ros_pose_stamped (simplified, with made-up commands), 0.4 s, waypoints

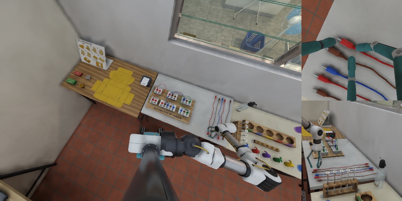R 163 -627 42, -4 1 -100, 95 -30 -4, 34, tips 0 -40 200, 14 7 200, -13 8 200. Base. Camera 27 -9 1208, 36 3 -93, 8 -100 -1
pose: {position: {x: 0.1628, y: -0.6265, z: 0.0418}, orientation: {x: -0.807, y: -0.590, z: 0.012, w: 0.016}}
gripper: {position: 0.0342}
thumb: {thumb_x: 0.0000, thumb_y: -0.0395, thumb_z: 0.1999}
index: {index_x: 0.0139, index_y: 0.0073, index_z: 0.1995}
middle: {middle_x: -0.0133, middle_y: 0.0075, middle_z: 0.1996}
base: {forward: 0.0000, left: 0.0000, turn_left: 0.000}

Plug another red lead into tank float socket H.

pose: {position: {x: 0.1661, y: -0.6273, z: 0.0131}, orientation: {x: -0.810, y: -0.586, z: 0.011, w: 0.016}}
gripper: {position: 0.0338}
index: {index_x: 0.0137, index_y: 0.0071, index_z: 0.1991}
middle: {middle_x: -0.0135, middle_y: 0.0069, middle_z: 0.1990}
